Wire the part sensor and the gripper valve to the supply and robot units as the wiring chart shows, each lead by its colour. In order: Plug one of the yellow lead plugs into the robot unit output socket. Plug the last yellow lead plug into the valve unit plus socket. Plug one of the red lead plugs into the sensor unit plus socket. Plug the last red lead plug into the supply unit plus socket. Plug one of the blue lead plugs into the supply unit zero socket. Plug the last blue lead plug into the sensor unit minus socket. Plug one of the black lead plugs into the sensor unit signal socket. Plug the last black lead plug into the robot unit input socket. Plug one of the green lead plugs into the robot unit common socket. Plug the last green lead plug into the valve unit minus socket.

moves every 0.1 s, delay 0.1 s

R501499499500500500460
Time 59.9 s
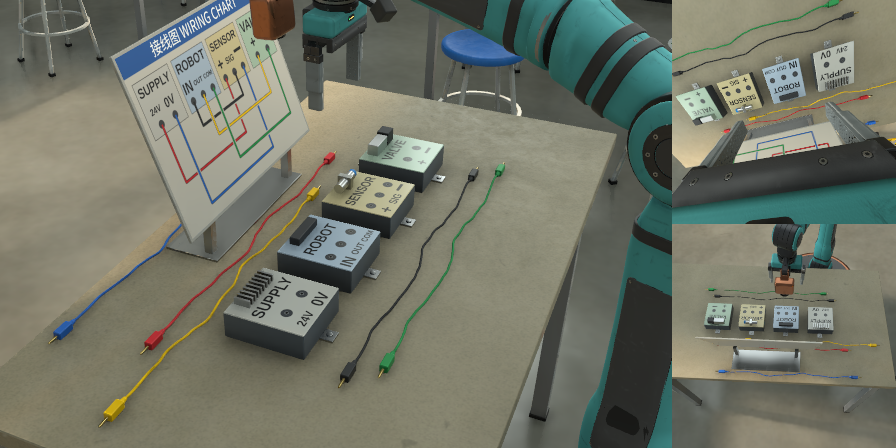C533 R503634541500600500454500411110

R498502495499503500460
R493506489498507500460
R486511482497513499460
R482515477496518498463
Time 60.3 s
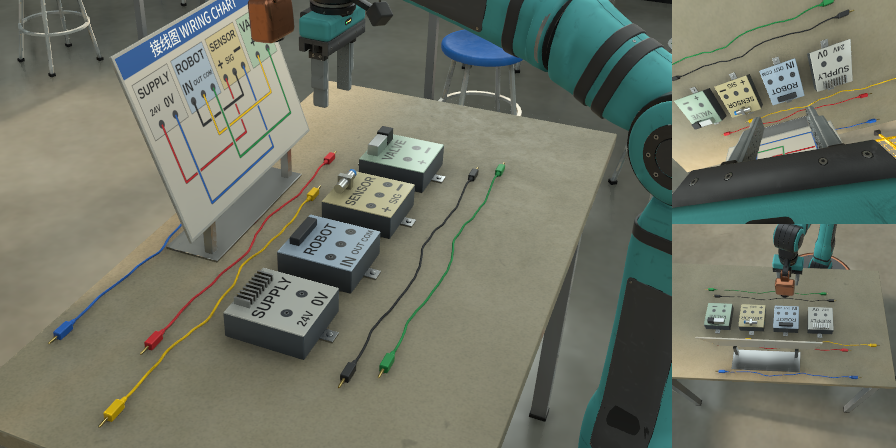C533 R501635539500600498450499413049

R478518472495521498500
R474522467494523498500
R469526462494523499500
R465530458495522499500
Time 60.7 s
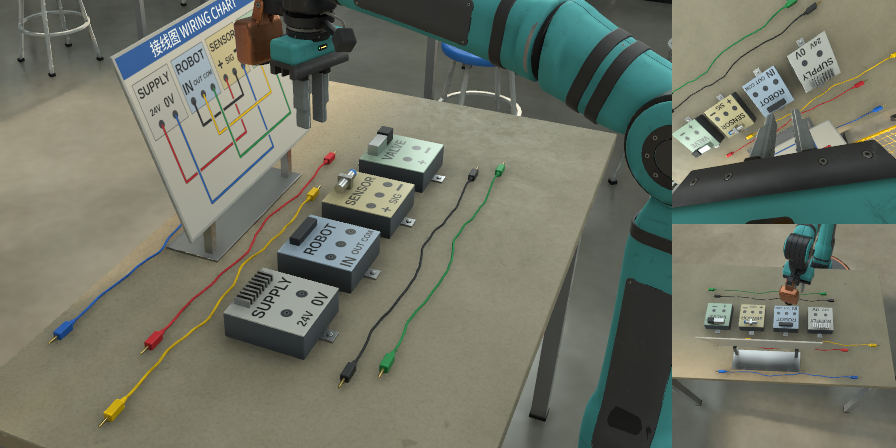C533 R493642530502600492430496429023

R463531455495521499500
R461532453495521499500
R461532454495520499500
R461532454495520499500
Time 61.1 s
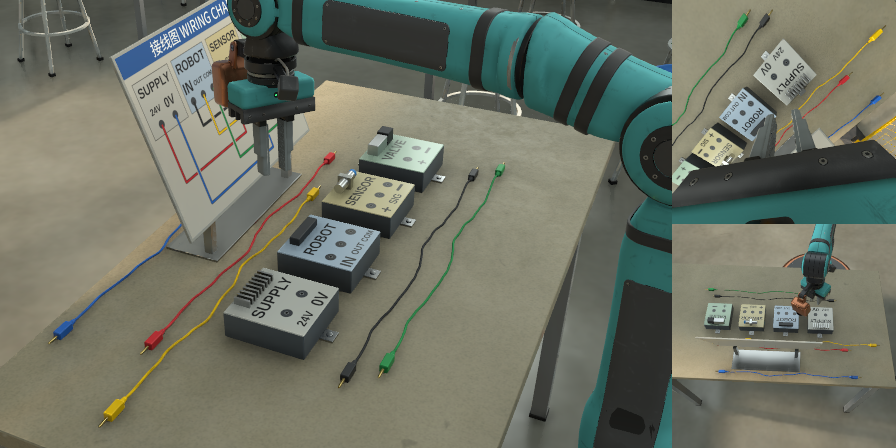C533 R480654514501599486413494450023

R461532454495520499500
R461532454494520500500
R461533454494520500500
R461532454495520500500
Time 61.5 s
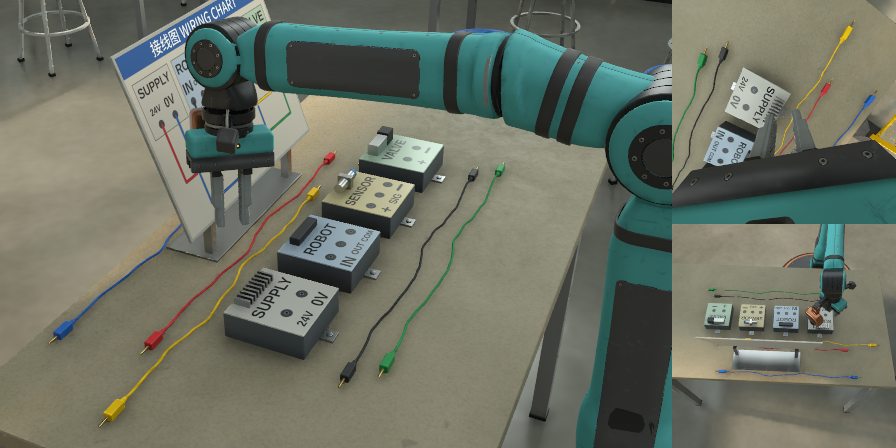C533 R464667496498598480403493476023

R460532454495520499500
R460532454495520499500
R461532455494521499500
R462531456494522499500
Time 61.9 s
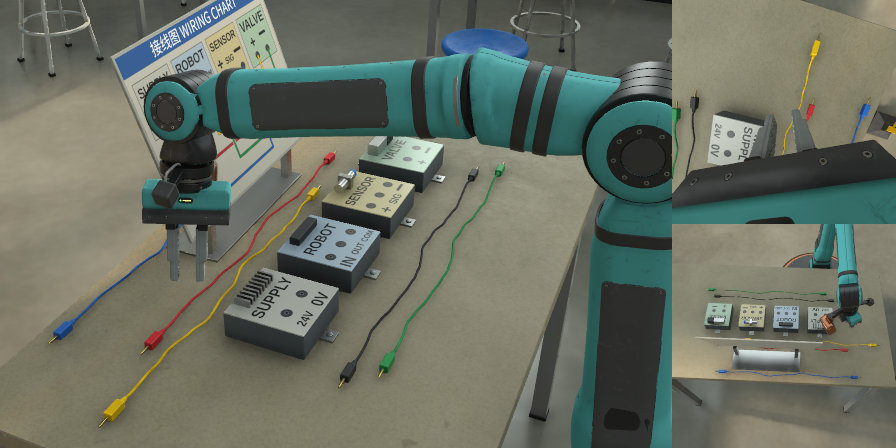C533 R451678482495597476400494498023

R465530460494522499500
R468529463494523499500
R473528468494523500500
R476525473494523500500
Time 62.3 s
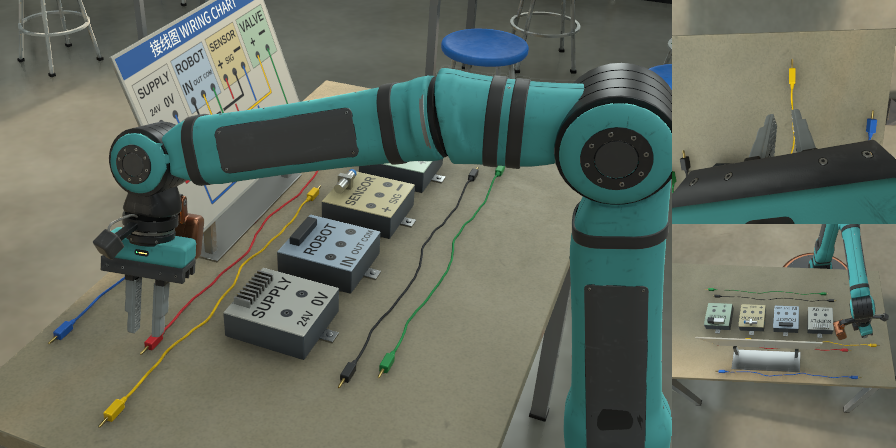C533 R438690467489595471404497529023

R481522479495519500500
R486520484496515499500
R492515489498510500500
R496507495499505500500
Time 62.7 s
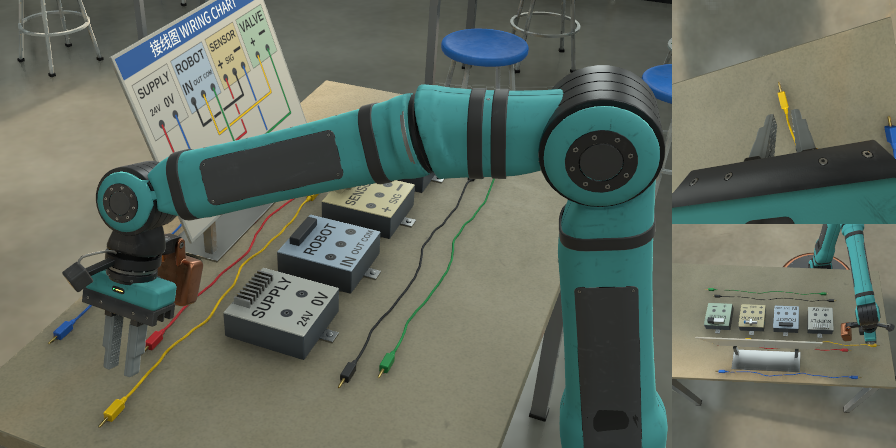C533 R432698461484594469412500547023

hold
R501499500
hold
hold
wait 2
